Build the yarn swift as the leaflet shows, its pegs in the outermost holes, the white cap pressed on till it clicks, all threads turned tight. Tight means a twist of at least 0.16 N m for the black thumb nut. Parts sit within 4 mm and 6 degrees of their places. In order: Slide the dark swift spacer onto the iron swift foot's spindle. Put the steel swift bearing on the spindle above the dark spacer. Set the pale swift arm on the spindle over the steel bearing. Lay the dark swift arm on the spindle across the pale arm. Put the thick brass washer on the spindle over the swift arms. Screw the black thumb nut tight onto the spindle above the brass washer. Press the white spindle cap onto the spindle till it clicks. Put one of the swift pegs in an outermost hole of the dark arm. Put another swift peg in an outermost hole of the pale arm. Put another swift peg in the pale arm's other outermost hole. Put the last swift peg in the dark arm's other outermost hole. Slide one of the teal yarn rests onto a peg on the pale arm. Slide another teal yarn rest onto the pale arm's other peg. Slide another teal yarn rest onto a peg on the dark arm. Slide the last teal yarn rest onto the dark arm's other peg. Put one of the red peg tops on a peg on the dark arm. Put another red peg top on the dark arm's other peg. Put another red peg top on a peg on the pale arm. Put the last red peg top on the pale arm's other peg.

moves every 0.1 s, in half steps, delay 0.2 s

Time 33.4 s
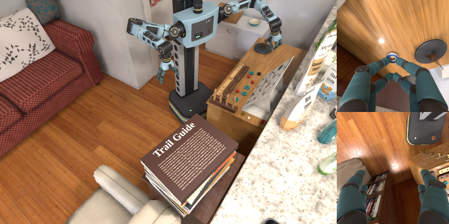C550 R475744528500600500586500551112t519434631i519566631m481566631r481434631e425685585 L688775636532594513461500592011t518513631i519486632m481494630r481506630e645710700

Lm500508496 B494499510
B485497527
B475494545
B468492556
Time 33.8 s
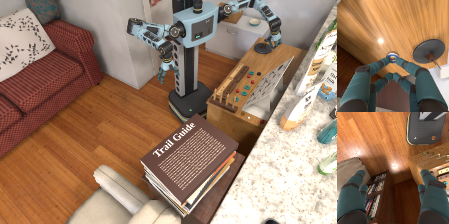C550 R478745527500600500584500554112t519434631i519566631m481566631r481434631e425685584 L687775644531594515458500591011t518513631i519486632m481494630r481506630e641710707

B466491559
B468492556
B475494546
B484496529
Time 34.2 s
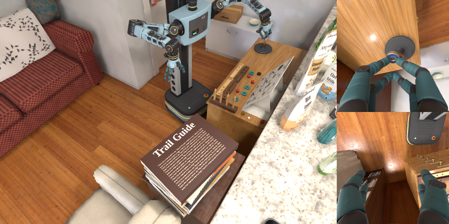C550 R488744532500600500573500568112t519434631i519566631m481566631r481434631e428685578 L674775683528594519443500582011t518513631i519486632m481494630r481506630e619710735

hold
hold
hold
hold
